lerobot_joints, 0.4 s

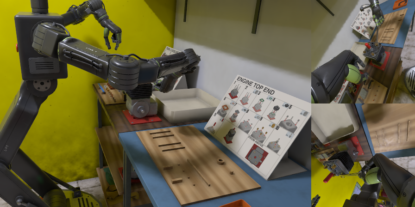R joints 70 54 -68 80 124 -92 86, 450 -196 245, -46 88 -12, 12 -7 -99, 0, tips 17 40 124, 17 49 124, 6 46 62, -11 43 55, -22 42 51. L joints 104 58 -76 137 89 -74 43, 350 121 342, 0 1 -100, -77 64 1, 10, tips 15 -29 124, 15 -65 126, 6 -44 74, -10 -40 66, -22 -39 60. Torso joints 467. Base. Camera 11 -1223 559, 38 86 -35, 92 -39 4
{"right_j1.pos": 69.5, "right_j2.pos": 53.8, "right_j3.pos": -67.7, "right_j4.pos": 79.8, "right_j5.pos": 123.7, "right_j6.pos": -92.5, "right_j7.pos": 86.0, "right_grip.pos": 0, "right_thumb_x.pos": 17.1, "right_thumb_y.pos": 39.8, "right_thumb_z.pos": 123.6, "right_index_x.pos": 17.2, "right_index_y.pos": 49.1, "right_index_z.pos": 124.2, "right_middle_x.pos": 6.2, "right_middle_y.pos": 45.6, "right_middle_z.pos": 62.3, "right_ring_x.pos": -10.5, "right_ring_y.pos": 43.2, "right_ring_z.pos": 55.4, "right_little_x.pos": -22.3, "right_little_y.pos": 41.6, "right_little_z.pos": 51.0, "left_j1.pos": 103.6, "left_j2.pos": 58.3, "left_j3.pos": -76.2, "left_j4.pos": 137.1, "left_j5.pos": 88.7, "left_j6.pos": -74.3, "left_j7.pos": 43.2, "left_grip.pos": 10, "left_thumb_x.pos": 15.1, "left_thumb_y.pos": -29.3, "left_thumb_z.pos": 123.9, "left_index_x.pos": 14.9, "left_index_y.pos": -64.8, "left_index_z.pos": 125.9, "left_middle_x.pos": 6.4, "left_middle_y.pos": -43.6, "left_middle_z.pos": 74.2, "left_ring_x.pos": -10.0, "left_ring_y.pos": -40.4, "left_ring_z.pos": 66.1, "left_little_x.pos": -21.7, "left_little_y.pos": -38.6, "left_little_z.pos": 59.6, "t1.pos": 466.5, "forward.pos": 0.0, "left.pos": 0.0, "turn_left.pos": 0.0}

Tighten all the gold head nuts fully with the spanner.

{"right_j1.pos": 66.3, "right_j2.pos": 61.2, "right_j3.pos": -66.5, "right_j4.pos": 90.4, "right_j5.pos": 124.6, "right_j6.pos": -85.0, "right_j7.pos": 92.2, "right_grip.pos": 0, "right_thumb_x.pos": 22.9, "right_thumb_y.pos": 81.6, "right_thumb_z.pos": 96.7, "right_index_x.pos": 24.3, "right_index_y.pos": 16.2, "right_index_z.pos": 103.3, "right_middle_x.pos": 6.2, "right_middle_y.pos": 45.2, "right_middle_z.pos": 62.0, "right_ring_x.pos": -10.2, "right_ring_y.pos": 43.5, "right_ring_z.pos": 55.1, "right_little_x.pos": -21.8, "right_little_y.pos": 42.1, "right_little_z.pos": 50.3, "left_j1.pos": 103.7, "left_j2.pos": 58.4, "left_j3.pos": -76.1, "left_j4.pos": 137.2, "left_j5.pos": 88.7, "left_j6.pos": -74.4, "left_j7.pos": 43.2, "left_grip.pos": 10, "left_thumb_x.pos": 14.9, "left_thumb_y.pos": -29.1, "left_thumb_z.pos": 123.9, "left_index_x.pos": 14.6, "left_index_y.pos": -64.6, "left_index_z.pos": 125.8, "left_middle_x.pos": 6.3, "left_middle_y.pos": -42.9, "left_middle_z.pos": 73.7, "left_ring_x.pos": -10.4, "left_ring_y.pos": -39.7, "left_ring_z.pos": 65.5, "left_little_x.pos": -21.5, "left_little_y.pos": -38.6, "left_little_z.pos": 59.6, "t1.pos": 466.5, "forward.pos": 0.1, "left.pos": 0.0, "turn_left.pos": 0.0}
